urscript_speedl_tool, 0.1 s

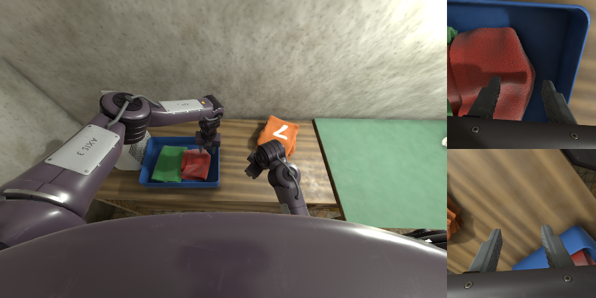R 122 636 269, -8 98 17, -66 8 -75, 48. L -80 714 399, -12 99 -5, 99 12 -2, 50. Base. Head 0 60. Camera 779, 0 87 50, 100 0 0

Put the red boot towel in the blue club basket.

speedl(in_tool([-0.078, 0.074, 0.015, -0.09, -0.09, 0.58]), a=5) # right
rq_move(145) # right
speedl(in_tool([0.019, -0.007, -0.008, 0.00, 0.00, 0.00]), a=5) # left
rq_move(139) # left
set_base([0.000, 0.000, 0.00])
set_head([0.00, 0.00])
